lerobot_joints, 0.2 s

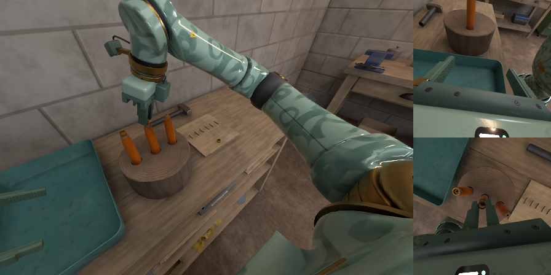R joints 98 31 -58 105 -143 128 -20, 533 -105 241, 25 23 -94, 68 -73 1, 15. L joints 52 60 -38 111 144 -74 138, 470 164 147, 1 -91 -42, -100 1 -3, 110. Torso joints 226. Base. Head -36 43. Camera 183 -48 465, 59 -43 -68, -58 -81 0
{"right_j1.pos": 97.7, "right_j2.pos": 31.3, "right_j3.pos": -57.6, "right_j4.pos": 105.1, "right_j5.pos": -142.9, "right_j6.pos": 128.2, "right_j7.pos": -19.6, "right_grip.pos": 14, "left_j1.pos": 52.1, "left_j2.pos": 60.3, "left_j3.pos": -38.3, "left_j4.pos": 110.9, "left_j5.pos": 144.1, "left_j6.pos": -73.8, "left_j7.pos": 138.3, "left_grip.pos": 100, "t1.pos": 226.3, "forward.pos": 0.0, "left.pos": 0.0, "turn_left.pos": 0.0, "pan.pos": -35.7, "tilt.pos": 42.9}

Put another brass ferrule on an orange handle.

{"right_j1.pos": 97.2, "right_j2.pos": 31.4, "right_j3.pos": -57.6, "right_j4.pos": 105.4, "right_j5.pos": -143.1, "right_j6.pos": 127.7, "right_j7.pos": -19.3, "right_grip.pos": 0, "left_j1.pos": 52.1, "left_j2.pos": 60.3, "left_j3.pos": -38.3, "left_j4.pos": 110.9, "left_j5.pos": 144.1, "left_j6.pos": -73.8, "left_j7.pos": 138.3, "left_grip.pos": 100, "t1.pos": 226.3, "forward.pos": 0.0, "left.pos": 0.0, "turn_left.pos": 0.0, "pan.pos": -35.7, "tilt.pos": 42.9}
